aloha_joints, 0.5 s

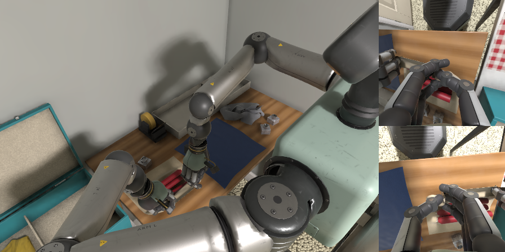R joints 94 4 -105 102 -65 4 98, 397 93 70, -8 15 -99, 1 99 15, 0, tips 0 -6 142, 23 4 145, 0 11 147, -23 5 145. L joints 96 66 -112 122 -61 9 53, 398 236 70, -9 -35 -93, 1 94 -35, 0, tips 0 -6 139, 23 5 141, 0 -17 149, -23 6 141. Torso joints 706. Base. Camera -5 495 886, 53 -50 -69, -70 -71 -3
[1.669, 1.154, -1.959, 2.129, -1.060, 0.154, 0.931, 0.00, 0.000, -0.006, 0.139, 0.023, 0.005, 0.141, 0.000, -0.017, 0.149, -0.023, 0.006, 0.141, 1.632, 0.063, -1.841, 1.776, -1.137, 0.066, 1.711, 0.00, 0.000, -0.006, 0.142, 0.023, 0.004, 0.145, 0.000, 0.011, 0.147, -0.023, 0.005, 0.145, 0.706, 0.000, 0.000, 0.000]

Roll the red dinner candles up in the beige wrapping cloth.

[1.700, 1.016, -1.948, 1.951, -1.148, 0.300, 0.908, 0.00, 0.000, -0.018, 0.131, 0.023, 0.005, 0.141, 0.000, 0.007, 0.140, -0.023, 0.006, 0.141, 1.631, 0.089, -1.829, 1.626, -1.127, 0.221, 1.552, 0.00, 0.000, -0.001, 0.140, 0.023, 0.004, 0.145, 0.000, 0.003, 0.144, -0.023, 0.005, 0.145, 0.711, 0.000, 0.000, 0.000]
